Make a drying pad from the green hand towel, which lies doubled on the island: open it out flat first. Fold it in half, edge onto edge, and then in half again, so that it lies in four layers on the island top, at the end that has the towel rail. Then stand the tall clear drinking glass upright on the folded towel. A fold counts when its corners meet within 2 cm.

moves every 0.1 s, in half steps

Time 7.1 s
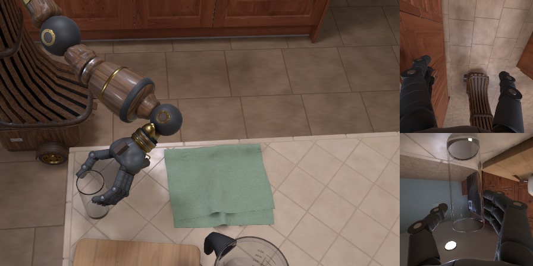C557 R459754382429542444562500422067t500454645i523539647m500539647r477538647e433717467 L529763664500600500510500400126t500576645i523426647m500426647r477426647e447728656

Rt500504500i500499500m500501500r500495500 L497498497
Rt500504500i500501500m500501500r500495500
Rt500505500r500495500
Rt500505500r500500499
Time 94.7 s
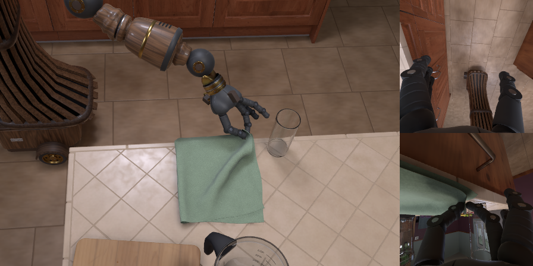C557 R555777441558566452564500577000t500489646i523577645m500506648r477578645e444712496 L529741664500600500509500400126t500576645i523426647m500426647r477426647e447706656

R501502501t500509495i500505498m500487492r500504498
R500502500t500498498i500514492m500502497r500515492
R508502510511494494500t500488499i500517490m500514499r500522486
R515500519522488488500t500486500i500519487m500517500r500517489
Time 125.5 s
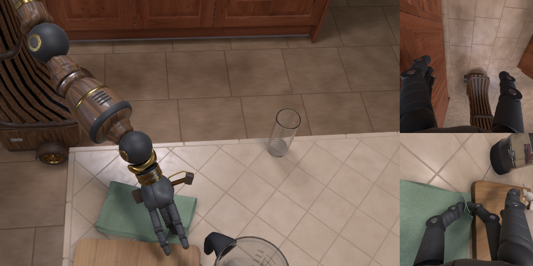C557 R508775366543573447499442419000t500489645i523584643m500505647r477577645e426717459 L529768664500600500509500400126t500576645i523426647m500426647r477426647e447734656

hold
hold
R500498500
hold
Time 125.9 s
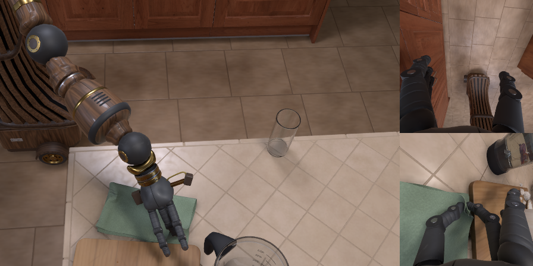C557 R508775365544572445498440420000t500489645i523584643m500505647r477577645e426717459 L529768664500600500509500400126t500576645i523426647m500426647r477426647e447734656

hold
R499502501499500499500
R499504501t500525487m500467477
R497500497497500497500t500518491i500508495m500476484r500507497
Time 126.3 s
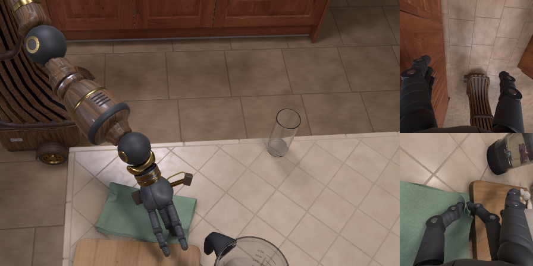C557 R508775365544571445497440420000t500489645i523584643m500505647r477577645e425718459 L529768664500600500509500400126t500576645i523426647m500426647r477426647e447734656

R498494490497500497500t500508497i500514490m500491494r500517491
R498490487t500492500i500512491m500511499r500519489
R499488489499500499500t500485500i500513489m500518500r500515490
Rt500483500i500511491m500520500r500509493
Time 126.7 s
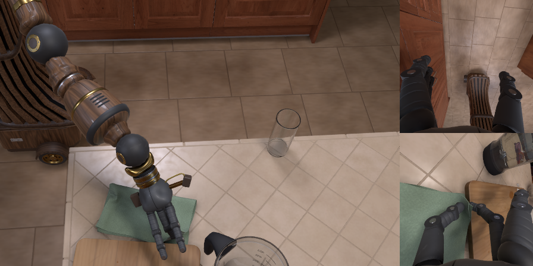C557 R508774363545569444497439421011t500484645i523594636m500513646r477597634e426716459 L529768664500600500509500400126t500576645i523426647m500426647r477426647e447734656

Rt500490500m500511500r500506495
Rt500496500m500503500
Ri500502498
R499496501500498503500t500501500m500499500
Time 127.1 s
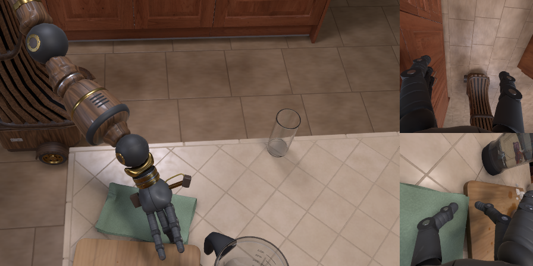C557 R508774363545569444496438421031t500475645i523602630m500524647r477602630e426716459 L529768664500600500509500400126t500576645i523426647m500426647r477426647e447734656

R492480512505492515500i500501499
R481466524507482531500t500496500m500504500
R475468531499470545500t500490500m500510500
R469478534493458556500t500496500m500503500
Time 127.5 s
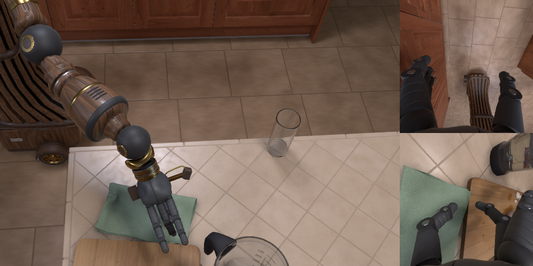C557 R504769367536579450520441422038t500472645i523601630m500527647r477602630e423715457 L529768664500600500509500400126t500576645i523426647m500426647r477426647e447734656

R469490534489450563500t500491500m500509500 L499498499
R475496534489444566500t500496500m500503500 L501502501
R476500535491440567500t500489500m500511500
R473500532493440564500t500497500m500503500
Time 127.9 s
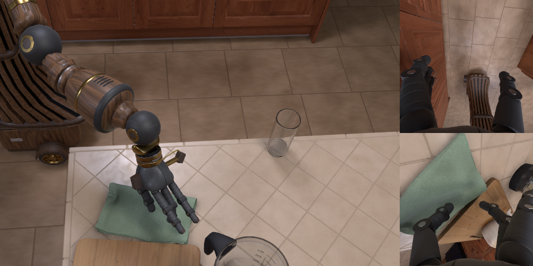C557 R498768375515587453574459447052t500464645i523602630m500534647r477602630e423716457 L529768664500600500510500400126t500576645i523426647m500426647r477426647e447734656

R470500530497442562500t500490500m500510500 L497498500
R473500527500448557500t500484500m500515500
R480500519502462542500t500479500m500523500
R486500512503476527500t500477500m500522500 L501500499
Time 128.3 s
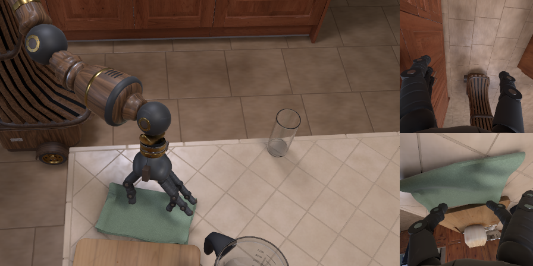C557 R492768380496589454598494481083t500450646i523602630m500551647r477602630e426717460 L528768664500600500510500400126t500576645i523426647m500426647r477426647e446734656

R492500506502488513500t500484499
R496500502t500490499m500507499
Rt500495499
hold
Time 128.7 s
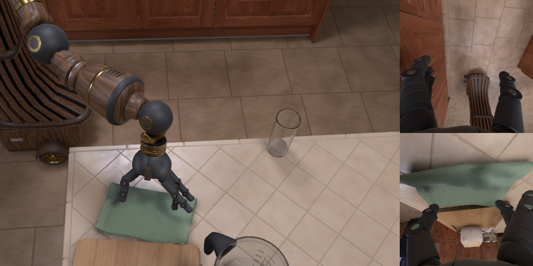C557 R491768381494589455599500486113t500435645i523602630m500565647r477602630e426717460 L529768664500600500509500400126t500576645i523426647m500426647r477426647e447734656

hold
R500520497
R498538496 L497498500
R496538496
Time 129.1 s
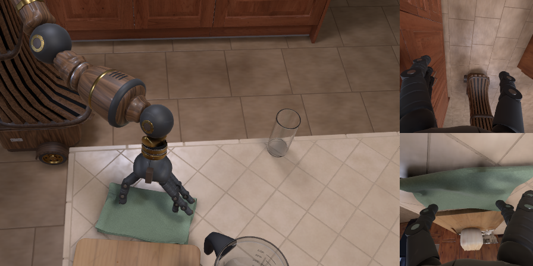C557 R491772381494589455599500486115t500433645i523602630m500566647r477602630e428718461 L528768664500600500510500400126t500576645i523426647m500426647r477426647e446734656

R498532496 L500498500
R500526497 L501500499
R501518499
R500514500 L501500499
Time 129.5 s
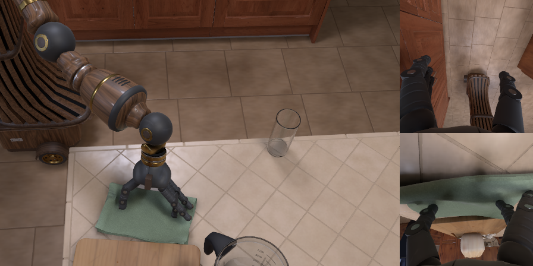C557 R491778380494589455599500486115t500433645i523602630m500566647r477602630e430718463 L529768664500600500509500400126t500576645i523426647m500426647r477426647e446733656

R499512501
R497508500
R499508501
R501508501 L499500501
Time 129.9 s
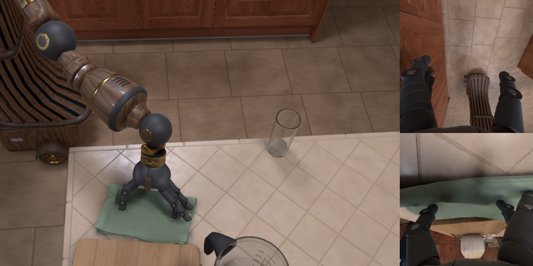C557 R491779380494589454599500486116t500433645i523602630m500566646r477602630e431718463 L528768664500600500509500400126t500576645i523426647m500426647r477426647e447733656

hold
R502508504m500499500
R504508520503494500500m500499501
R503508538503488500500 L500498497
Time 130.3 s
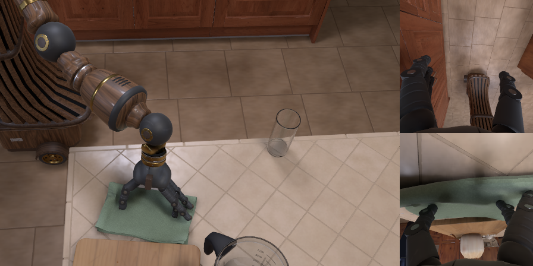C557 R491779381494589455599500487116t500432645i523602630m500566646r477602630e429720462 L529768664500600500509500400126t500576645i523426647m500426647r477426647e446734656

R502508545500486500500t500501501m500498501
R506508544500488500500
R507508531503492500500
Rt500502501 L501500501
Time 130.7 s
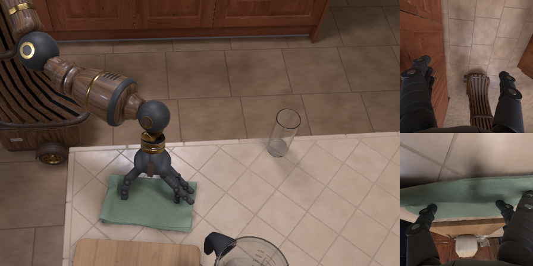C557 R492779390498589454600500496116t500432645i523602630m500565647r477602630e419725460 L528768664500600500510500400126t500576645i523426647m500426647r477426647e447734656

hold
hold
R505508521501494501500t500503500
R509508543501488501500
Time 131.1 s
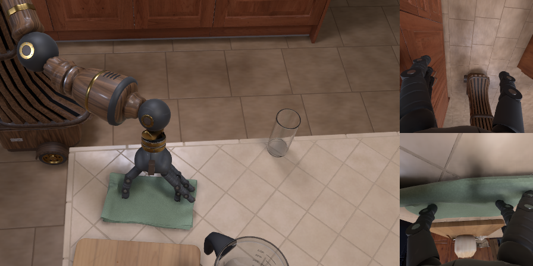C557 R493779391499589454600500498115t500432645i523602630m500565647r477602630e418725460 L528768664500600500510500400126t500576645i523426647m500426647r477426647e447734656

R510508552501484499500t500503500 L501500496
R508508553503482500500 L499500499
R505508551501484501500 L499498499
R506506544501488501500t500502501
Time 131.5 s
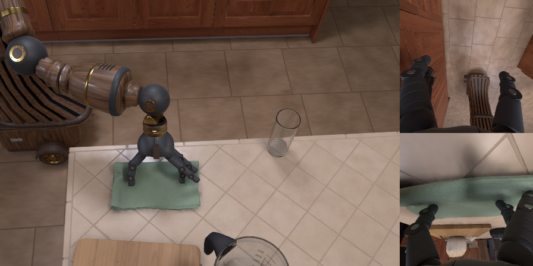C557 R495779403505589454599500510114t500433645i523602630m500565647r477602630e412727458 L528768665500600500510500400126t500576645i523426647m500426647r477426647e446734656

R507492525503492500500
R503476508 L503500497
R499460501t500500501
R497454500t500499500m500501500
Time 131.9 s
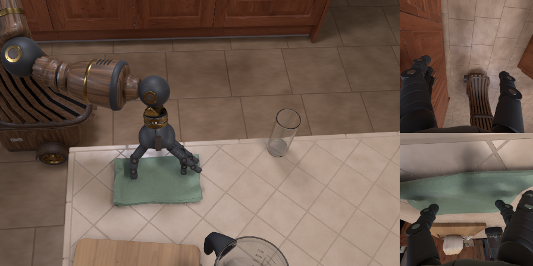C557 R496775406506589455599500514112t500434646i523602630m500565647r477602630e409725456 L529768664500600500509500400126t500576645i523426647m500426647r477426647e447733656

R497458500
R499468501t500499499
R503484503
hold
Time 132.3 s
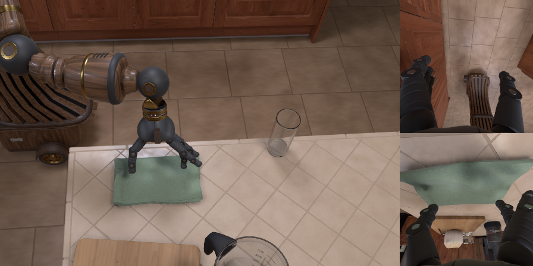C557 R496768406507589455599500514114t500433645i523602630m500566647r477602630e409722454 L528768664500600500509500400126t500576645i523426647m500426647r477426647e446734656

R500500500
hold
hold
hold
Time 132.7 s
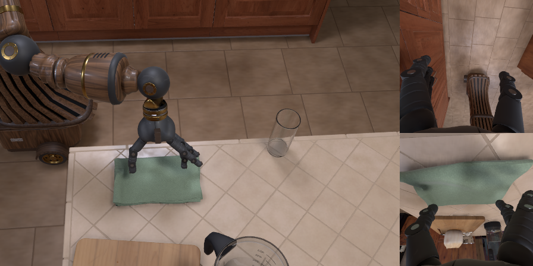C557 R496768406506589455599500514115t500433645i523602630m500566647r477602630e409722454 L528768664500600500509500400126t500576645i523426647m500426647r477426647e446734656

R484504512514502502500
R466508526527502503500
R458510529531502504500 L497496500
R460512529531502504500 L497496500
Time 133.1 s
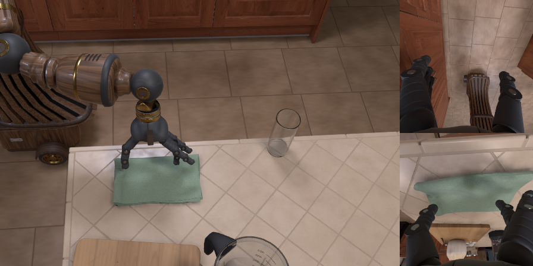C557 R490770410504595469599500512115t500433645i523602630m500566647r477602630e404716450 L528768664500600500509500400126t500576645i523426647m500426647r477426647e447734656

R479518524521502503500 L500500503
R491522516510500501500
R495526512
R493524507
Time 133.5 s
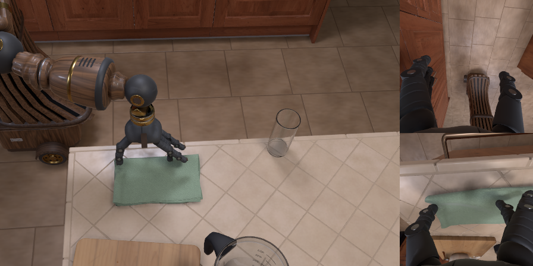C557 R487775414503598479599500512115t500433645i523602630m500566647r477602630e402714449 L529768664500600500510500400126t500576645i523426647m500426647r477426647e447734656

R492524506
R492522503
R494514503
hold
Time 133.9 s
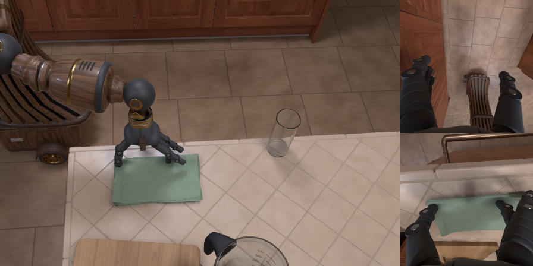C557 R486779415503598479599500512115t500433645i523602630m500566647r477602630e401715449 L529768664500600500510500400126t500576645i523426647m500426647r477426647e446734656

L500498500
hold
Rm500499500 L501498499
R501496499t500500501 L503500497
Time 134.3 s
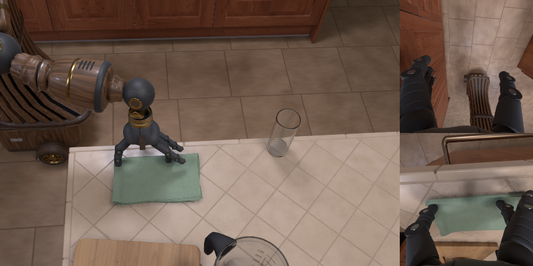C557 R485779416503598479599500512115t500433645i523602630m500566647r477602630e401715449 L528768664500600500510500400126t500576645i523426647m500426647r477426647e446733656

R503472500
R508448500t500494501m500504500
R520436505494496497500t500492500m500508500
R536438514490490493500
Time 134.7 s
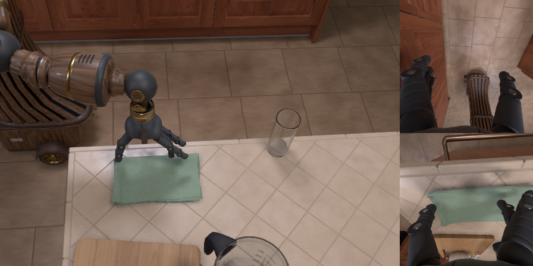C557 R487770416504597478599499513125t500428645i523602630m500570647r477602630e402711448 L529768664500600500509500400126t500576645i523426647m500426647r477426647e447733656

R566446525480480490500 L497500503
R589454532471472487500m500501500
R599456536467468486500
R599456536464468486500
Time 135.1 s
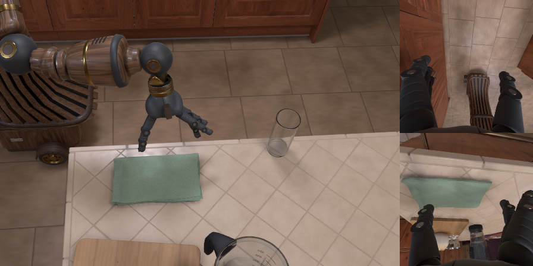C557 R505759422518591462595495532126t500425645i523602630m500574647r477602630e411722455 L528768664500600500509500400126t500576645i523426647m500426647r477426647e446734656

R597460536465470485500 L500500500
R597462536467468483500
R598466538467466483500
R595468535468466482500
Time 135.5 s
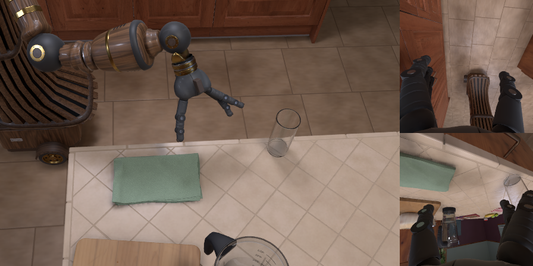C557 R527750430539576448583495555126t500424645i523602630m500574647r477602630e423733467 L529768664500600500509500400126t500576645i523426647m500426647r477426647e446734656

R598472535471464479500
R602476539473462476500
R604480540472464474500
R594484536472468474500
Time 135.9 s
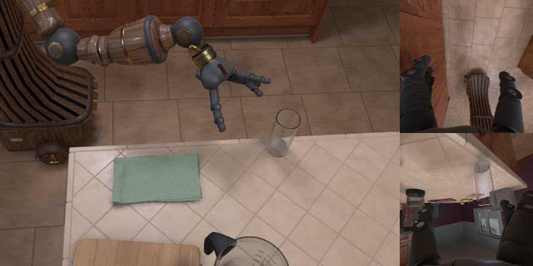C557 R550744438564556447565497576126t500425645i523602630m500574647r477602630e431738478 L529768664500600500510500400126t500576645i523426647m500426647r477426647e447734656

R568488526479474478500
R542492516487482485500
R517496505493492493500
hold
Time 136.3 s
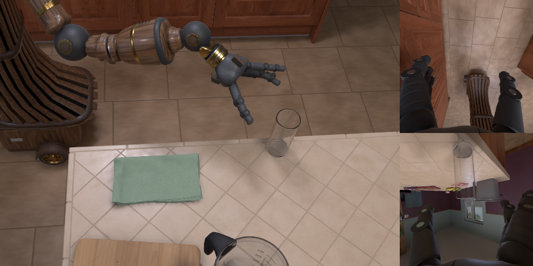C557 R561741442576542451554500584126t500425645i523602630m500574647r477602630e435739483 L529768664500600500510500400126t500576645i523426647m500426647r477426647e447734656

R497500497 L500500497
hold
hold
R499498499 L499496501
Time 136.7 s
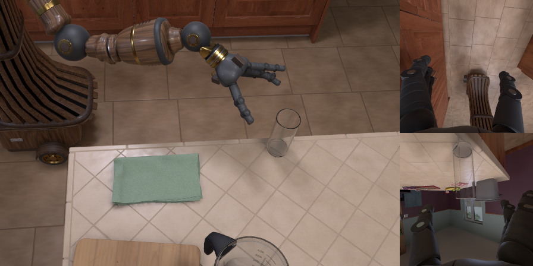C557 R561741443576542451554500584126t500425645i523602630m500574647r477602630e435739483 L528768664500600500510500400126t500576645i523426647m500426647r477426647e446734656

R496500496 L500498500
R495500493 L501500499
hold
R497498497
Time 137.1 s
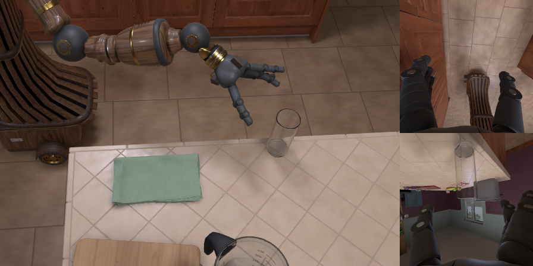C557 R561742442576542451554500584126t500425645i523602630m500574647r477602630e434739482 L529768664500600500509500400126t500576645i523426647m500426647r477426647e447733656

hold
R499498501
hold
R500500503i500498501r500497502
Ri500492507r500490508
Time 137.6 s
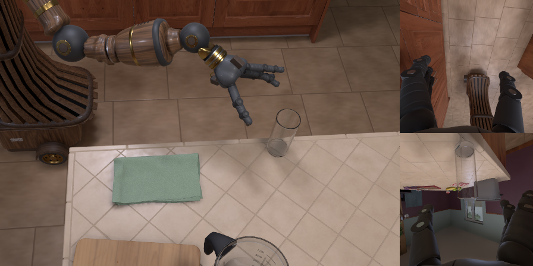C557 R561741442576542451554500584126t500425645i523601631m500574647r477601630e434739482 L529768664500600500509500400126t500576645i523426647m500426647r477426647e447734656

Ri500482512r500483512
R500498500i500478512r500478513 L500500500
Ri500482509r500482510
Rr500488505
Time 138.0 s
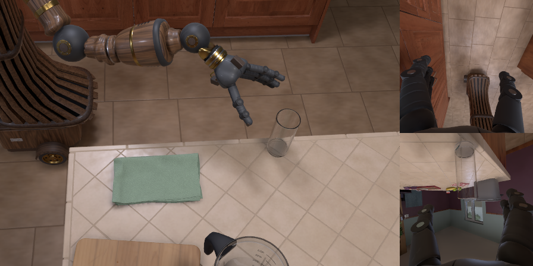C557 R561742441576542451554500584126t500425645i523578645m500574647r477580644e434739482 L529769664500600500509500400126t500576645i523426647m500426647r477426647e447734656

hold
R501498501 L499498501
R506502503t500503500i500496500m500496500r500496500 L500500503
R518514492t500512500i500487500m500488500r500488500
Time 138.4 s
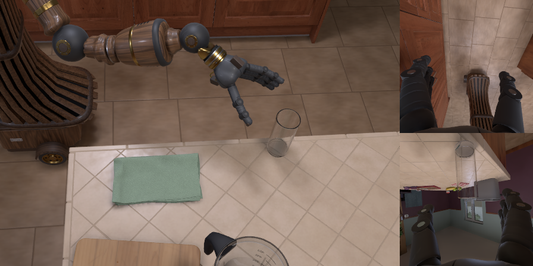C557 R561742442576542451554500584126t500425645i523573647m500573647r477573647e434739482 L529768664500600500510500400126t500576645i523426647m500426647r477426647e446734656

R530524479m500488500r500488500
R538530473t500509500i500489500m500490500r500490500
R538530473t500506500i500496500m500496500r500496500
R534528471t500500501i500499500m500499500r500499500
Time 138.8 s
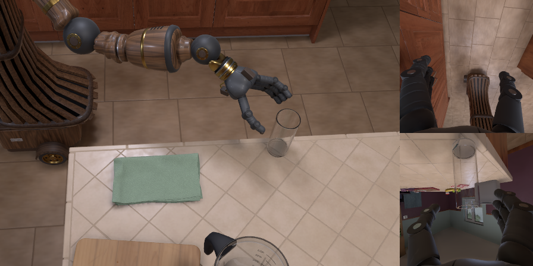C557 R569748436576542451554500584104t500437646i523560647m500560647r477560647e442735486 L529768664500600500510500400126t500576645i523426647m500426647r477426647e446734656

R531524474t500505502i500496501m500496501r500495501
R530520479t500501499i500498500m500498500r500498500
R527518482t500503499
R517512491t500506500i500497500m500498500r500497500
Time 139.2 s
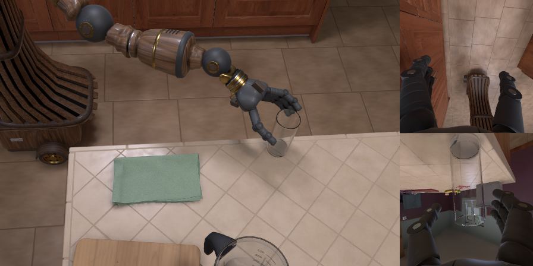C557 R576753431576542451554500584100t500440646i523557647m500557647r477557647e451726490 L529768664500600500509500400126t500576645i523426647m500426647r477426647e447734656

R506502497t500500499i500501500m500501500r500501500
Rt500503500i500498500m500498500r500498500 L497498500
R496496499t500498499i500501500m500501500r500502500
R497500497
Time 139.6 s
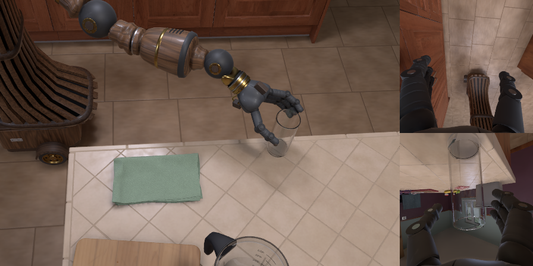C557 R577753431576542451554500584097t500442646i523556647m500557647r477556647e452725491 L528768664500600500510500400126t500576645i523426647m500426647r477426647e446734656

hold
hold
L500498500
R502498504
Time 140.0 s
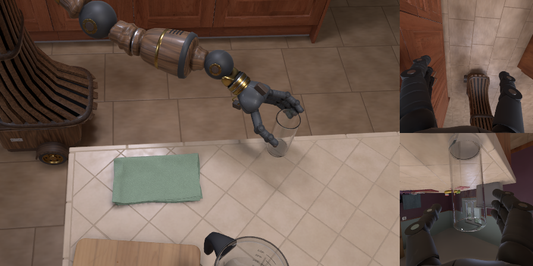C557 R577753431576542451554500584100t500440645i523557647m500558647r477558647e452725490 L529768664500600500509500400126t500576645i523426647m500426647r477426647e447733656

R503498506
hold
R503500503
hold
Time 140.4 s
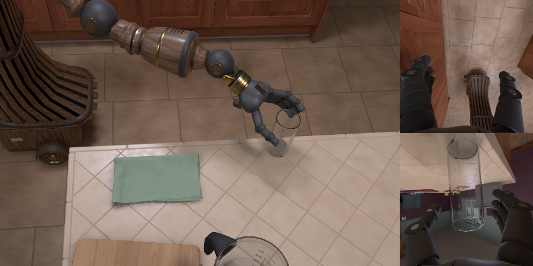C557 R577753432576542451554500584100t500440645i523557647m500558647r477558647e453724491 L529768664500600500509500400126t500576645i523426647m500426647r477426647e447734656

Rt500502500
Rt500506500i500497500m500497500r500496500
hold
R497498500i500497500
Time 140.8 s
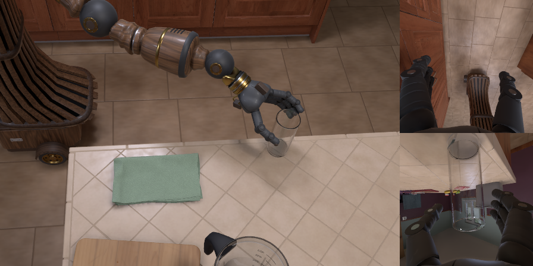C557 R577753431576542451554500584094t500444645i523555647m500556647r477555647e453724491 L529768664500600500509500400126t500576645i523426647m500426647r477426647e447734656

R500500503i500496500m500497500r500496500
R503500503m500497500
Rt500502500i500496500m500497500r500496500
R500498500t500503500i500496500m500496500r500496500
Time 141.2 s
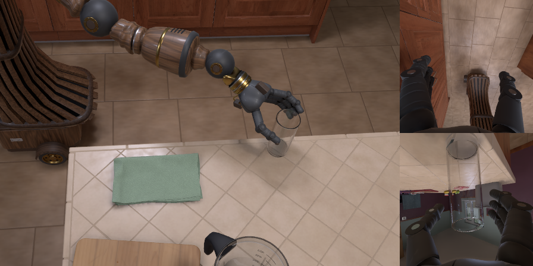C557 R577754432576542451554500584089t500446645i523552647m500553647r477551647e453724491 L529768664500600500510500400126t500576645i523426647m500426647r477426647e447734656

Rt500503500i500496500r500496500
Rt500503500i500496500m500496500r500496500
Rt500503500i500496500m500496500r500496500
R497498497t500503500i500496500m500496500r500496500
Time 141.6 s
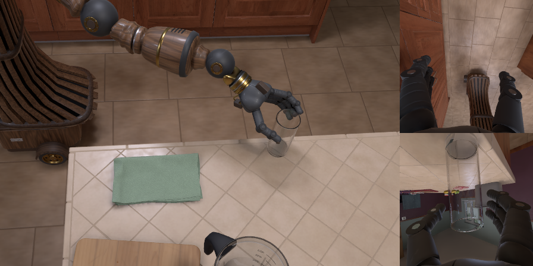C557 R578753432576542451554500584081t500449645i523546647m500548647r477546647e453724491 L529768664500600500510500400126t500576645i523426647m500426647r477426647e447734656

Rt500504500i500496500m500496500r500496500 L500498497
Rt500504500i500496500m500496500r500496500
Rt500504500i500495500m500496500r500495500
Rt500504500i500495500m500496500r500495500
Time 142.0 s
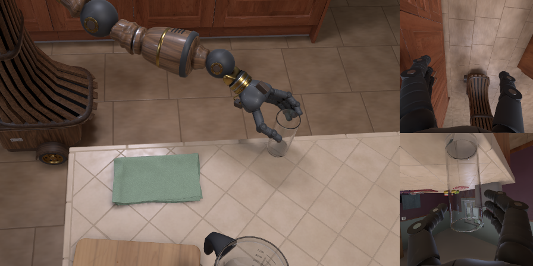C557 R578753432576542451554500584073t500453645i523541647m500543647r477541647e453724491 L528768664500600500510500400126t500576645i523426647m500426647r477426647e446734656

R499498501t500504500i500495500m500496500r500495500 L499498501
R499500499i500495500m500495500r500495500 L501500499
Rt500504500i500495500m500495500r500495500
R498500496t500505500i500495500m500495500r500495500
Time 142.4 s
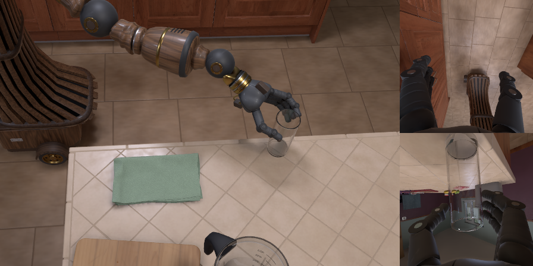C557 R578753432576542451554500584063t500457645i523537647m500538647r477536647e453724491 L529768664500600500509500400126t500576645i523426647m500426647r477426647e446733656

Rt500505500i500500499m500495500r500495500
R497498500t500505500m500495500r500495500
Rt500500499i500501500m500494500r500499500
Rt500505499i500497500m500498499r500498499 L499500499
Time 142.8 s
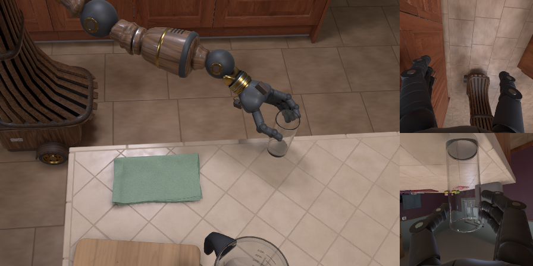C557 R577753431576542451554500584059t500458645i523537646m500535647r477533647e453724491 L529768664500600500509500400126t500576645i523426647m500426647r477426647e447734656

R497498500t500511499i500493500m500495499r500494499
R500498500t500518497i500490499m500492498r500491498
Rm500491498 L499498501
R503500506t500518497i500490498m500490498r500490498 L500500503
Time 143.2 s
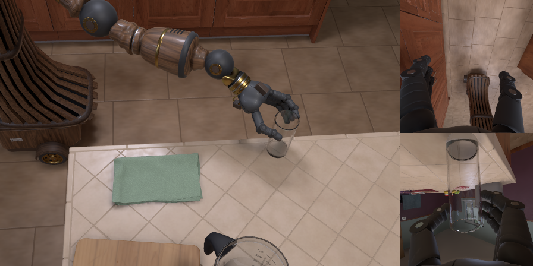C557 R577754431576542451554500584056t500461645i523535647m500535647r477532647e453724491 L529768664500600500510500400126t500576645i523426647m500426647r477426647e446734656

R502498504t500517497
hold
Ri500491499
hold
hold
